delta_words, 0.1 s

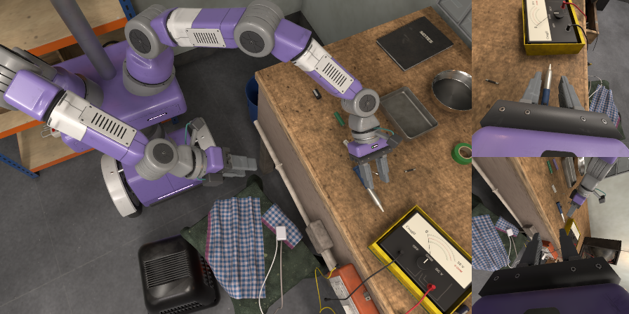R -10 745 293, 79 60 15, 60 -80 3, 36. L 337 866 298, 29 67 -68, -92 0 -39, 36. Camera 943, -4 92 40, 100 4 0

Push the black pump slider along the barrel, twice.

R right 0 L left 9 up 30 away 24 tipaway 0
